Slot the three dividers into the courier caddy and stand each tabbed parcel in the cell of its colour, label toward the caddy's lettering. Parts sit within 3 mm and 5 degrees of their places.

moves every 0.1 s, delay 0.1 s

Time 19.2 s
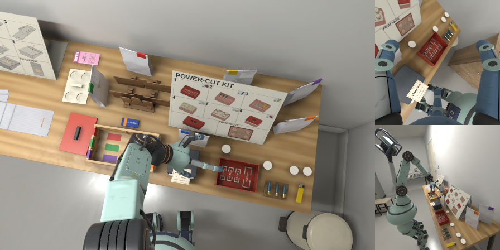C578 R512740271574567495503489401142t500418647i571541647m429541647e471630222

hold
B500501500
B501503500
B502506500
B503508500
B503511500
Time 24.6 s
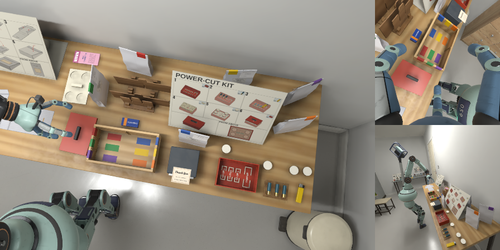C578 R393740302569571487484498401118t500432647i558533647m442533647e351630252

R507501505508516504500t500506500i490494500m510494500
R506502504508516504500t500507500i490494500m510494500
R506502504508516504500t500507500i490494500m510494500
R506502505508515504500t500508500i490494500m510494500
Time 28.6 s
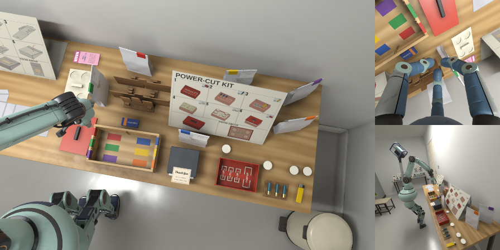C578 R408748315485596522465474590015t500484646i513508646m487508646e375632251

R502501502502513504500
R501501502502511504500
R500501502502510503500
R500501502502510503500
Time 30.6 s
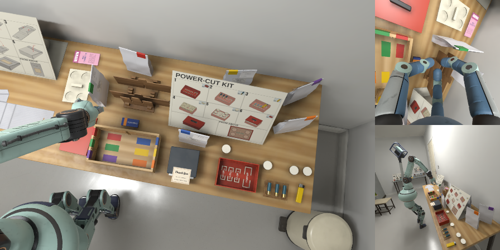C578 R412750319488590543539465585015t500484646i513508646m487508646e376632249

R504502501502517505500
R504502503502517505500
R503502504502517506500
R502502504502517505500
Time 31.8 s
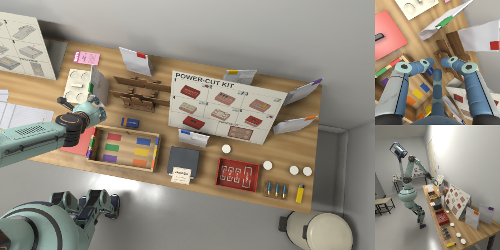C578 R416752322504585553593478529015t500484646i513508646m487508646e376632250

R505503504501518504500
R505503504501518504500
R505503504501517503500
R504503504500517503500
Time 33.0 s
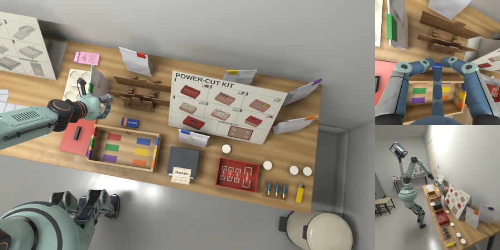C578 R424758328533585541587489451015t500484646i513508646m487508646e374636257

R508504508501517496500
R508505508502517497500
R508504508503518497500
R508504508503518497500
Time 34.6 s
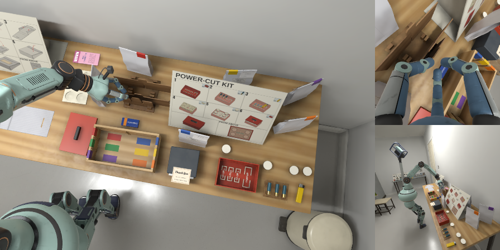C578 R437766338565576497498498400015t500484646i513508646m487508646e374657281

R502506503501512500500
R501505502501510500500
R500503501501506500500
hold
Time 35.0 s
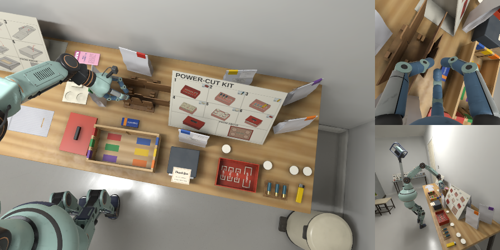C578 R438768339563577488481500402015t500484646i513508646m487508646e375663285

hold
hold
R504505499
R506510498
R505512499
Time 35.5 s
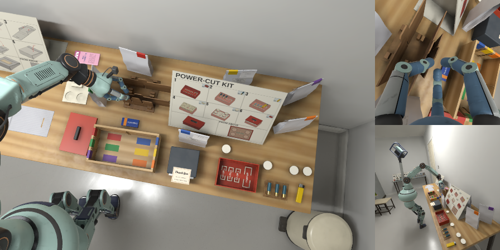C578 R438769339563577488481500402015t500484646i513508646m487508646e376664286

R503511499
R501509499500499500500
R500507500
R500504500
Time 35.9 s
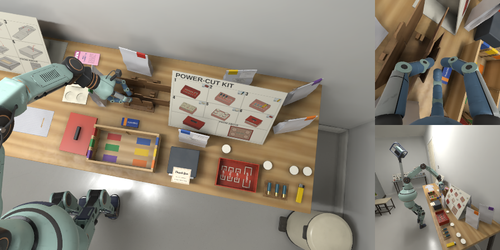C578 R440774338563577488481500402015t500484646i513508646m487508646e377667287

hold
hold
R501502499
R503505499
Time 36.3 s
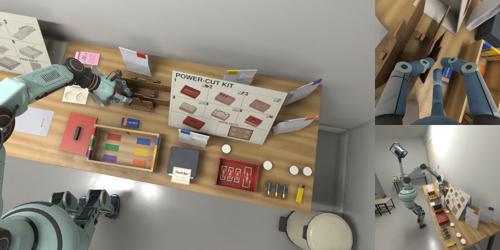C578 R440775338563577488482500402015t500484646i513508646m487508646e377667287

R504506498
R504505498
R503504498
R503504499
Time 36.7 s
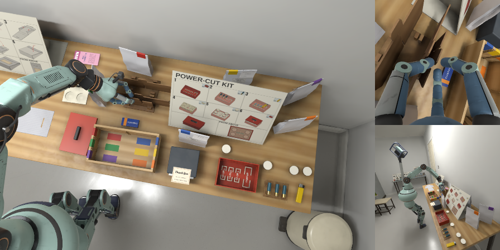C578 R441777337563577488482500402015t500484646i513508646m487508646e378668288

hold
hold
hold
R500500501t500504500i496498500m504498500
R500500502
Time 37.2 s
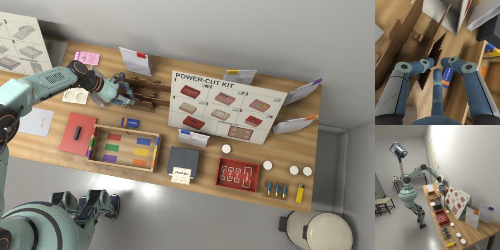C578 R442778337563577488482500402015t500484646i513508646m487508646e379669288

Rt500504500i496497500m504498500
Rt500504500i496497500m504497500
Rt500502500i496497500m504497500
Rt500499500i495497500m504497500
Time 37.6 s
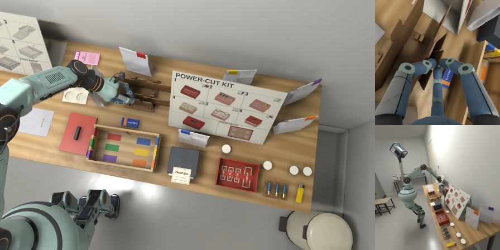C578 R442778338563577488482500402005t500489647i509506647m491505647e379669288

Rt500501499i498498499m501499499
Rt500513494i487492491m513493491
Rt500523487i476485480m524486480
Rt500528481i470481471m531482471
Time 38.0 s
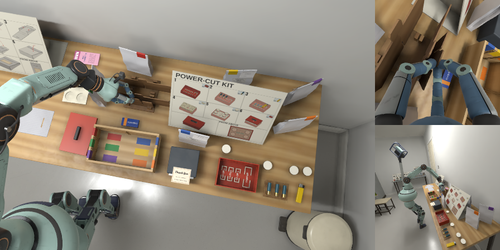C578 R442778338563577488482500402000t500490646i506504646m494504646e379669288

R500498500i470481471
R498490500t500526482
R495481500
R495475499
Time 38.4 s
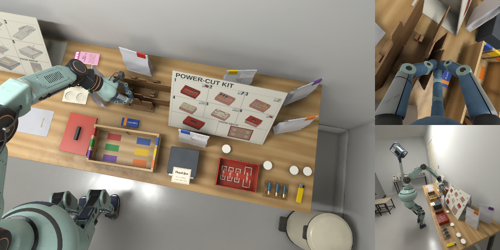C578 R442775338563577488482500402000t500491646i504504645m495504645e379668288

R497472497
R499466492500500499500
R499462488501498499500
R498467481501491498500
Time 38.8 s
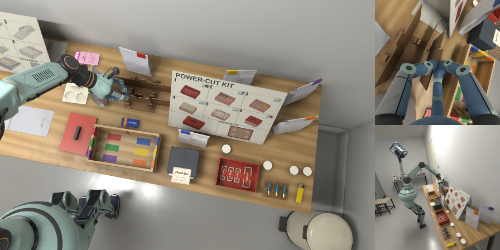C578 R440762336564576489482501402000t500492645i504504645m495503645e376659283

R498476476502485496500
R499486479502483496500
R499493485502483496500
R500497489503482497500
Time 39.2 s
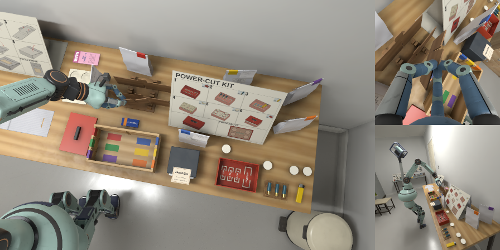C578 R440753327568573506504504400000t500492645i504504645m495503645e372645271

R500498491503482498500
R500498492502483499500
R499498492501483500500
R499498492500483501500
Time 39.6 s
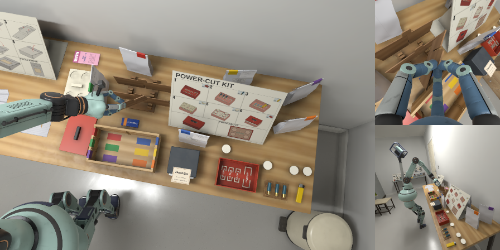C578 R439752324566570526530507405000t500492645i504504645m495503645e372639263

R499499492499484502500
R499499491499486503500
R500498489498487503500
R499498486497488503500
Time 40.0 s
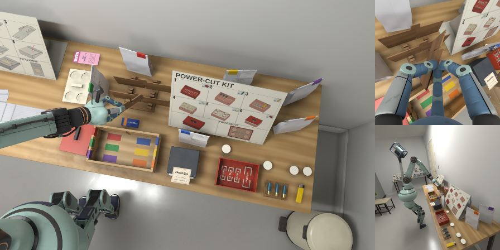C578 R439751320556573539551507414000t500492645i504504645m495503645e373635256

R499499484496489503500
R498500479495489501500
R498500476494488499500
R498500476494488497500
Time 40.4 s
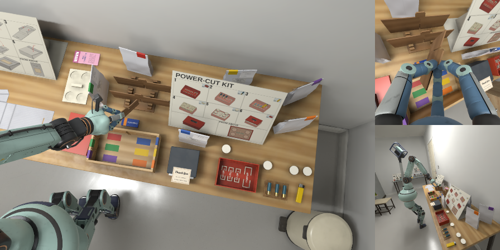C578 R438751312547577543564503423000t500492645i504504645m495503645e374632250

R498501477494488496500
R499502481496488496500
R499502484499488497500
R499501487500488498500
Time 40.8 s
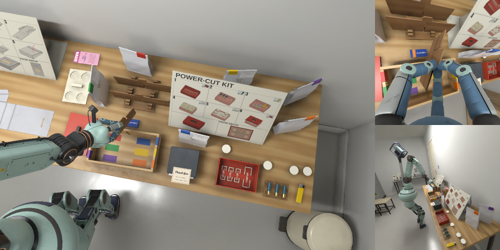C578 R437752303544577546577495436000t500492645i504504645m495503645e374630245

R499501489500487499500
R500501491500486500500
R500501491500486501500
R500501490499485501500
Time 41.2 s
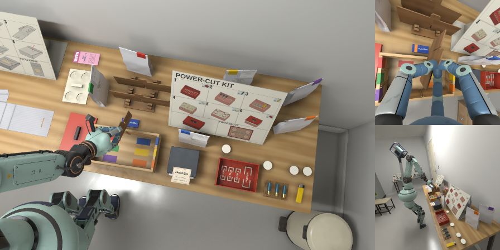C578 R437752299535577554588494452000t500492645i504504645m495503645e377629242

R499502488499484502500
R499503483499483502500
R498505478499483501500
R498508477499487501500
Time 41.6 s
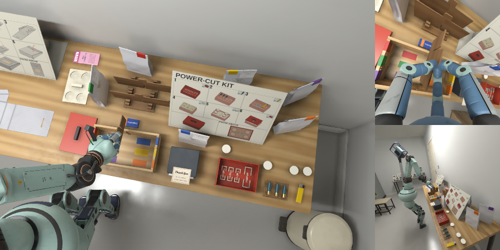C578 R436753292520578560597495474000t500492645i504504645m495503645e381630239

R498511480499492501500
R499508488
hold
R499500500
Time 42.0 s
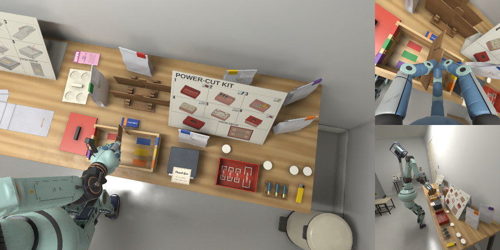C578 R435756285513579560599496484000t500492645i504504645m495503645e387631237

hold
hold
R501501499498505498500
R500501498496509496500
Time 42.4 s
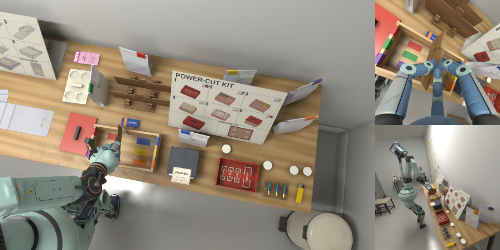C578 R435756285514579560599496483000t500492645i504504645m495503645e386631237

R499500498497507496500
hold
hold
hold
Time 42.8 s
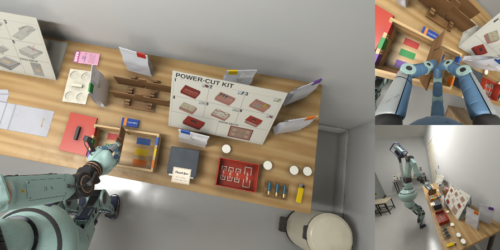C578 R435757285522580556597491476000t500492645i504504645m495503645e383630238

R500505500500501500500
R500509500
R500508500
R500504500
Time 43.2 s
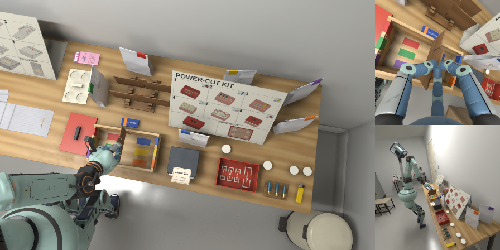C578 R435759285522580556596491475000t500492645i504504645m495503645e385631239

hold
hold
R500501500
hold
R500501500
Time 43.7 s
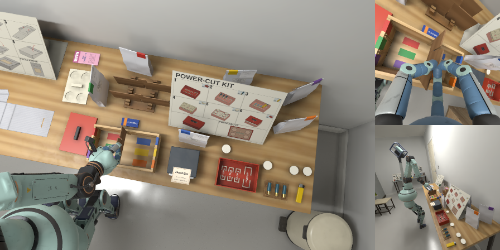C578 R435760285522580556596491475000t500492645i504504645m495503645e386631240

R499500500
R500501500
hold
hold
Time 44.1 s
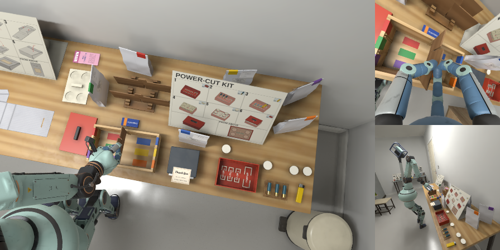C578 R435760285522580556596491475000t500492645i504504645m495503645e386631240

R500501500
R499503500
R500504500
hold
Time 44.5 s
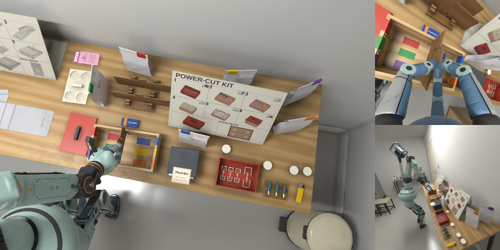C578 R435761285522580556596491475000t500492645i504504645m495503645e387632240

R500501499
hold
hold
R500501500
hold
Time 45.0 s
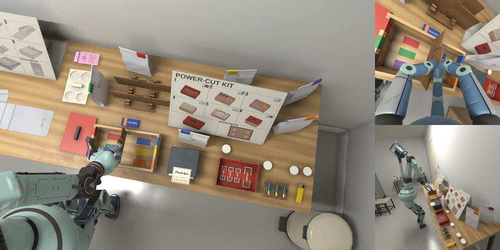C578 R435762285522580556596491475000t500492645i504504645m495503645e387632240

R500502500
R500503500
hold
hold
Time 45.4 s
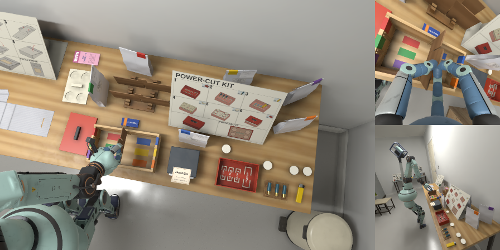C578 R435763285522580556596491475000t500492645i504504645m495503645e388633241

hold
R499504498503500500500
R499509496505500499500
R500517496504501499500
R500523498
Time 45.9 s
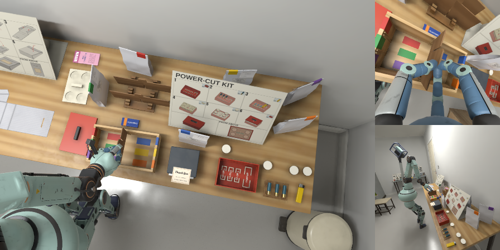C578 R435765284522578559596491475000t500492645i504504645m495503645e391634241

R500526500
R500526500
R500520500
R500513500
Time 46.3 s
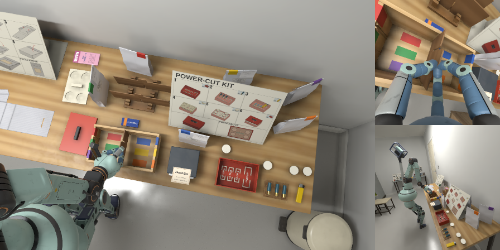C578 R435776283523577560596491474000t500492645i504504645m495503645e403644247

R500507500
hold
hold
Rt500519488i477485480m524486480
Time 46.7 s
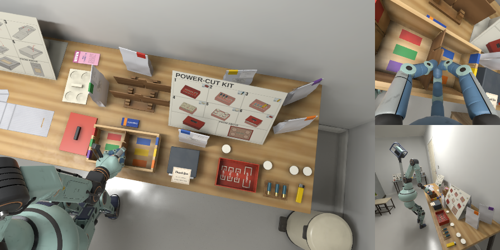C578 R435779284523577560596491474000t500492645i504504645m495503645e404646248

R501500499t500507497i491494495m509495495
Rt500499500i501500500m499500500
R501500500t500497500i502501500m497502500
Rt500496499i504502499m496503499
Rt500494500i506503500m495504500
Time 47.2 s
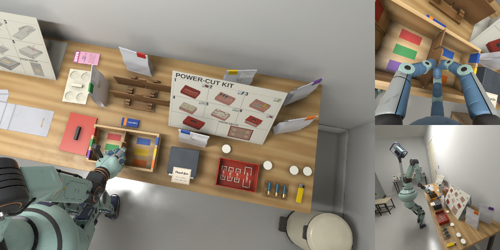C578 R435779283523577560596491474004t500488646i507506646m492504646e404645248

Rt500494500i506502500m495503501
R500496500t500491501i510504501m491505502
R500484500t500489501i513506501m488507501
R500473502500502499500
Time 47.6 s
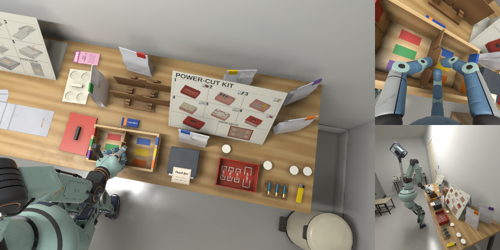C578 R435777283523577560596491474022t500479646i515509646m484509647e404645248

R500468510500507496500t500495500i507504500
R500471518500512494500
R499480523500514495500
R499489524499515497500m499500500
